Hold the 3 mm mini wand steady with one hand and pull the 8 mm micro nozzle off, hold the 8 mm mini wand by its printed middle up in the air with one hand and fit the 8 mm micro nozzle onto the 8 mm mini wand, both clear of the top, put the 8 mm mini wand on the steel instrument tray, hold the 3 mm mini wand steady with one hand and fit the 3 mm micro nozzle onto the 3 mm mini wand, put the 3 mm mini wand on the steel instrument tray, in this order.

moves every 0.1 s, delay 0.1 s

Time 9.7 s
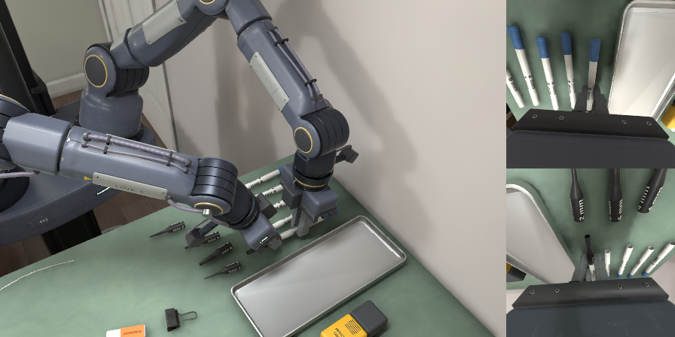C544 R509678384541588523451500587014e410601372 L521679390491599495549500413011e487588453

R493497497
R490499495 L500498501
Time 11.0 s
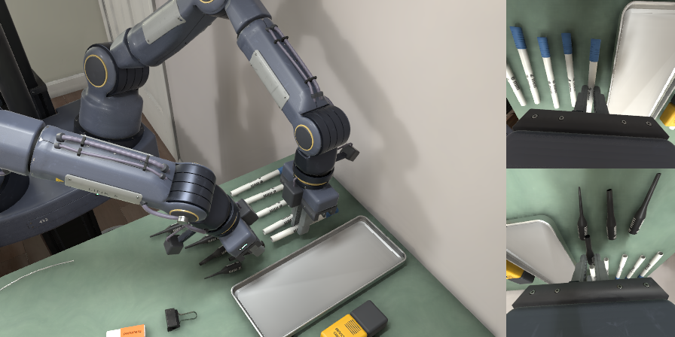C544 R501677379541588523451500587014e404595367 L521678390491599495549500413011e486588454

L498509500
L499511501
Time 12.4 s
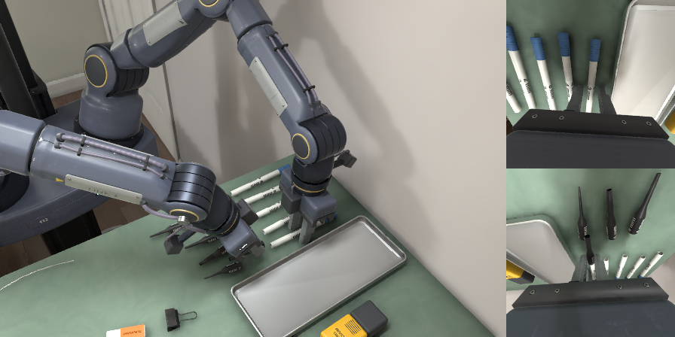C544 R501677379541588523451500587014e404595367 L521682391492600495549500413028e487589453

R491479505501500498500 L498476502
R482470510504499494500 L492467509500499500500
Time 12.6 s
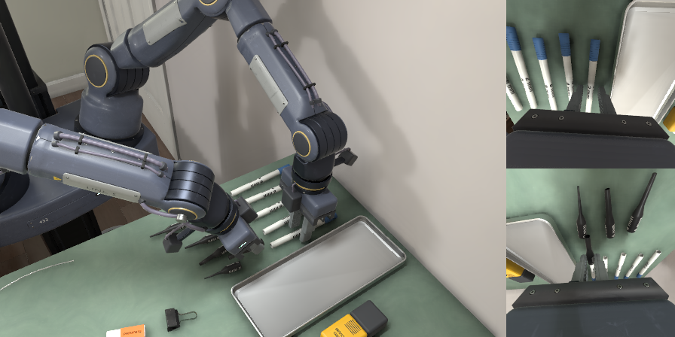C544 R500674379542588523451500587014e403594367 L521679391492600495549500413028e487589453

R475468516507498489500 L486467519500498501500
R467474519508498486500 L479480530500498501500
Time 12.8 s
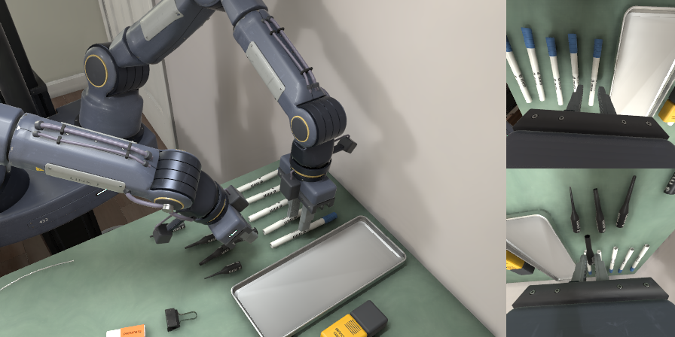C544 R496668382546585526450500587014e398590366 L520673393492600495550500413028e485585455

R465483521508498487500 L475496536500498500500
R470491518506498490500 L478504532500498500500
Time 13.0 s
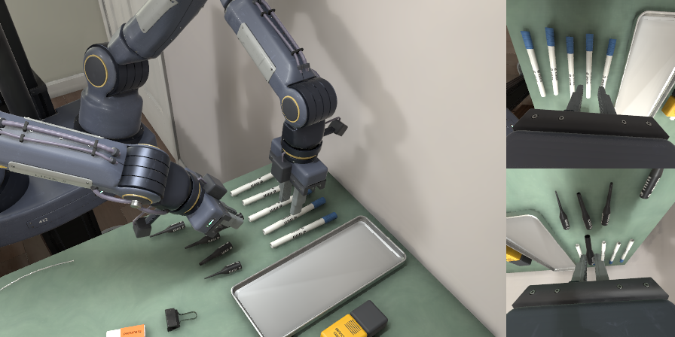C544 R491664385552580530449500586014e389585362 L516670397492600495551500414028e481580461

R480495512504498494500 L486503521
R490498506502499497500 L493502511
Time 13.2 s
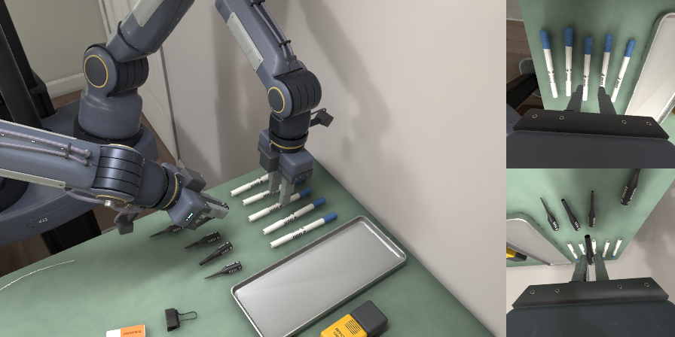C544 R485662389558574535448500586014e382583358 L511670405492600494552499415028e478576467

hold
hold
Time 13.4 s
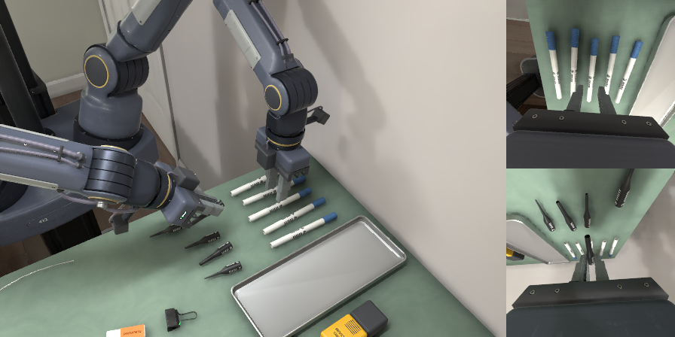C544 R482662390559572536448500585014e379583357 L510671407492600494552500415028e477575468

hold
hold
L499507500
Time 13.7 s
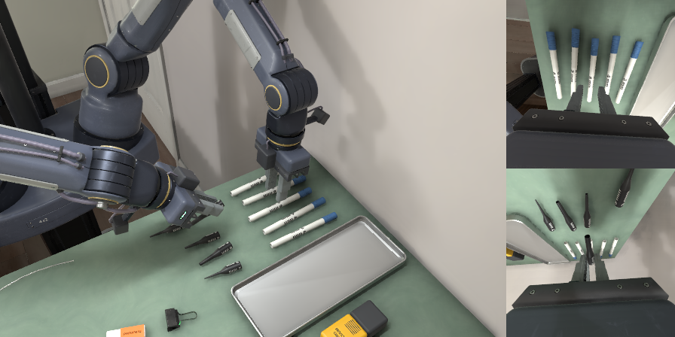C544 R482662390559572536447500585014e379583357 L510671407492599495552500415028e477575468

L499515500
R499499500 L499521500
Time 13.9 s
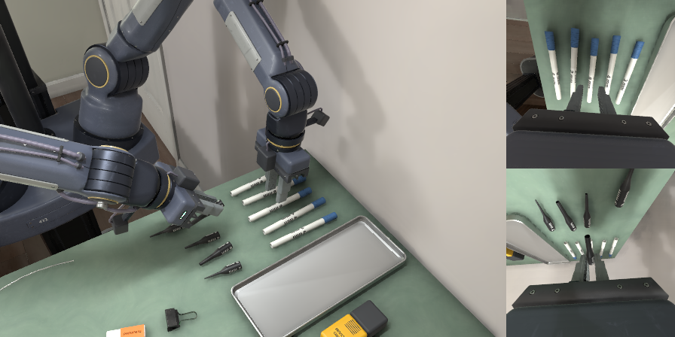C544 R482662390559572536447500585014e379583357 L510673407492599495552500415028e477575468

L500520500
L500516500
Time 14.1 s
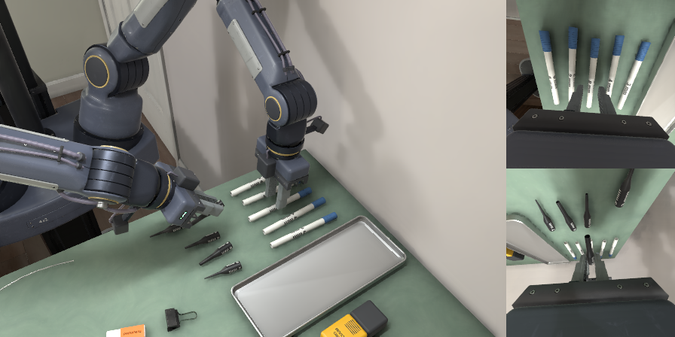C544 R482662390559572536447500585014e379583357 L510678407491599495552500415028e479577467

L499512500
L498506500
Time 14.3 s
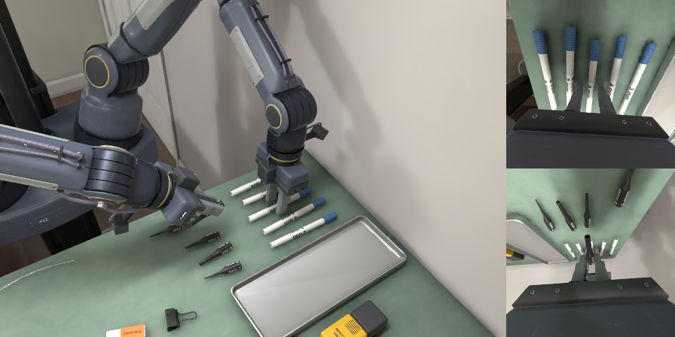C544 R482662390559572536447500585014e379583357 L510681407491599495552500415028e480578466

hold
hold
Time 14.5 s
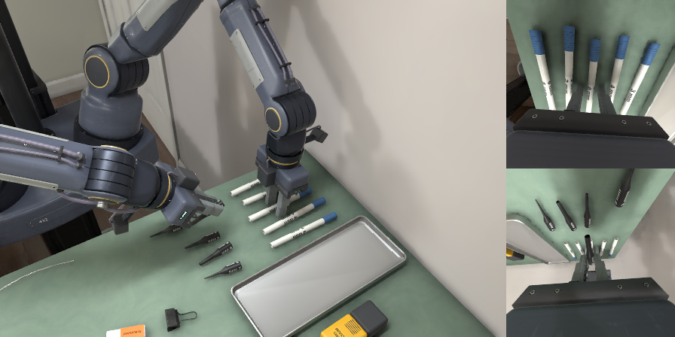C544 R482662390559572536447500585014e379583357 L510682407491599495552500415028e481579465

L499499500500500500472
hold
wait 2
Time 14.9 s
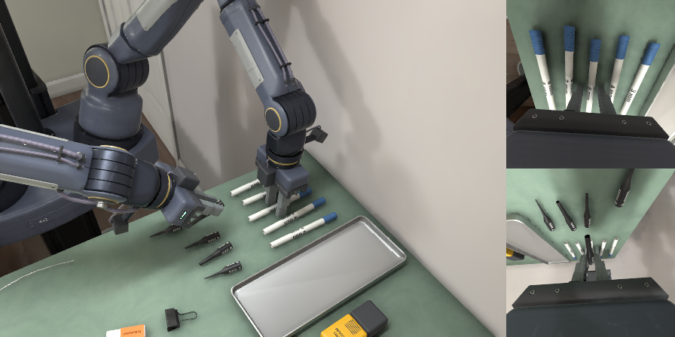C544 R482662390559572536447500585014e379583357 L510682407491599495552500415028e481579465

hold
hold
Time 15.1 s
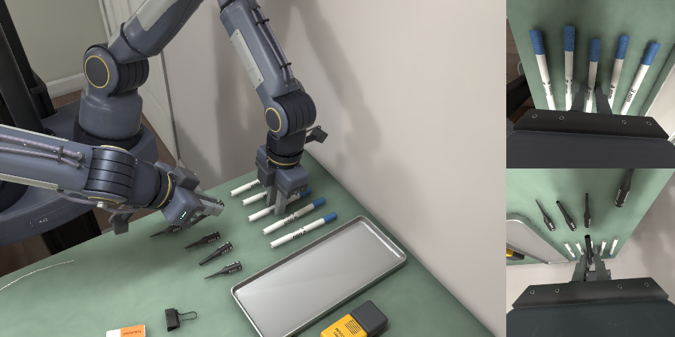C544 R482662390559572536447500585014e379583357 L510682407491599495552500415012e481579465

hold
hold
L499491500
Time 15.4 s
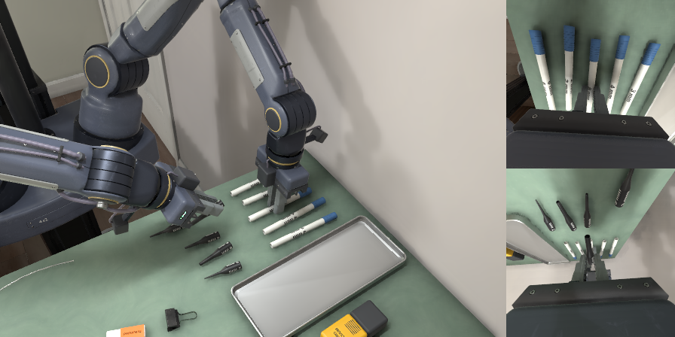C544 R482662390559572536447500585014e379583357 L510682407491599495552500415011e481579465

L499482500
L497471499
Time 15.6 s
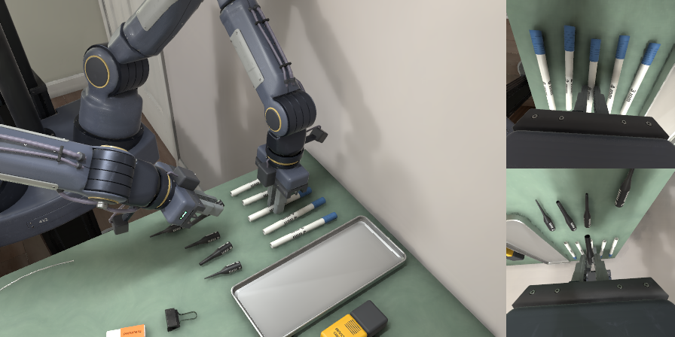C544 R482662390559572536447500585014e379583357 L510681407491599495552500415011e481579466

R500499501 L495465498
R505499504 L492464496
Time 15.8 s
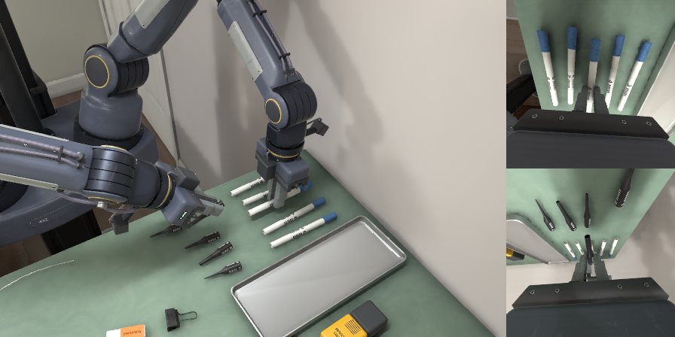C544 R482662390559572536447500585014e379583357 L510676407491599495552500415011e479577467

R511499507 L489468495499500501500
R513499508 L490476495
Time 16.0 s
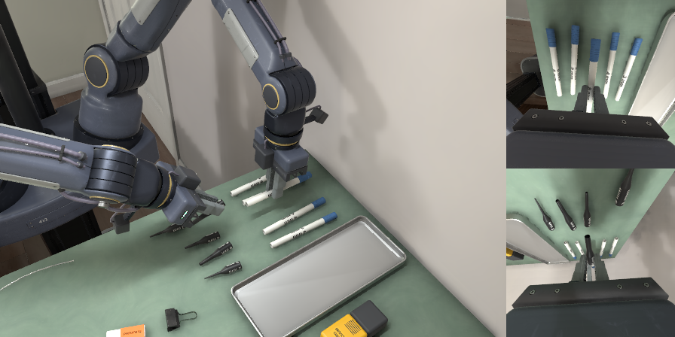C544 R483662391559572536447500585014e380583357 L509668406492600495552500415011e476574468

R510500507 L493484496
R505499504 L495492498
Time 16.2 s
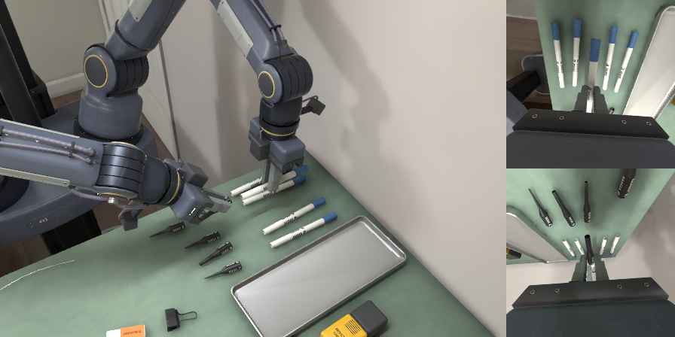C544 R486662393559572536447500585014e383584359 L507663405491599494552499415011e474572470

R501499502
hold
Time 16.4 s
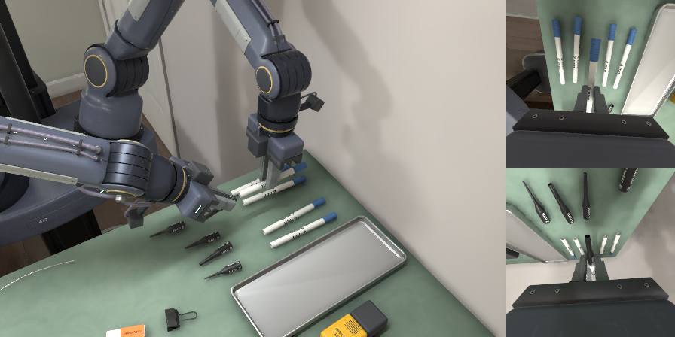C544 R488662393559572536447500585014e384584359 L506661404491599494552499415011e473572470

L499499500
hold
R501499502
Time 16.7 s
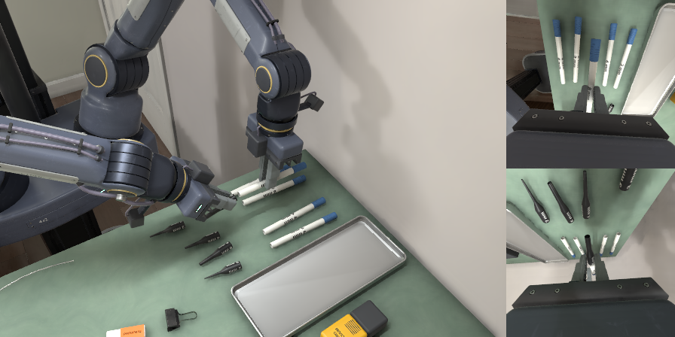C544 R488662394559572536447500585014e384584359 L506661405491599494552500415011e473572470

R503499503
R504499504
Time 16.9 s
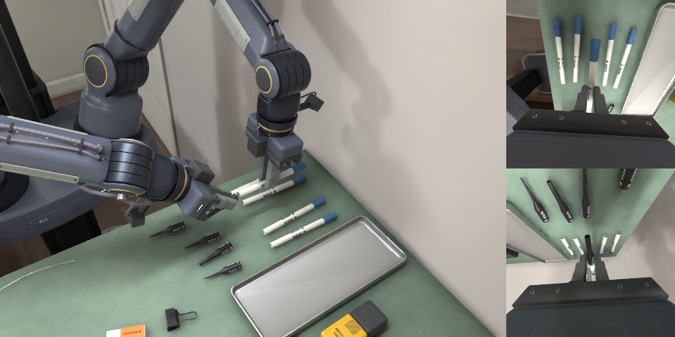C544 R489662394559572536447500585014e385584360 L506661404491599494552500415011e473572470

R503499503
R501498502
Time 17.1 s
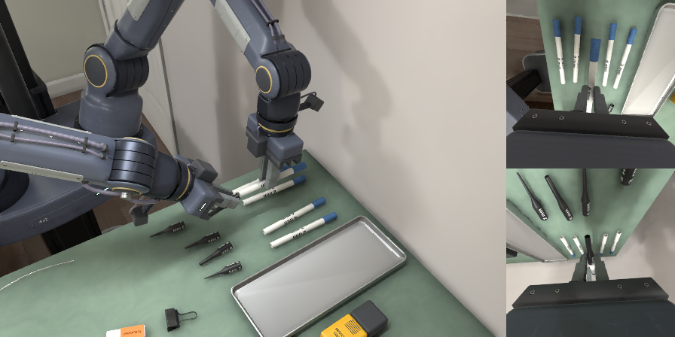C544 R490662395559572536447500585014e386584360 L506661404491599494552500415011e473572470

R500497501
R500496501499500502500
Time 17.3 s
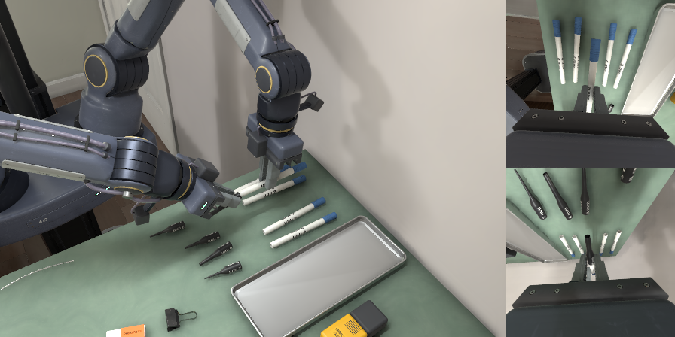C544 R490661395559572536447500585014e386584361 L506661404491599494552500415011e473572470

R499496501497500505500
R499497501494500510500
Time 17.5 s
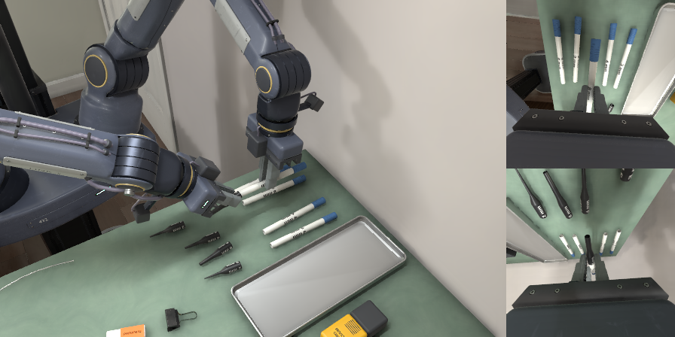C544 R490661395557574536447500585014e387584361 L506661404491599494552500415011e473572470

R500498501492500512500
R500498501492500513500
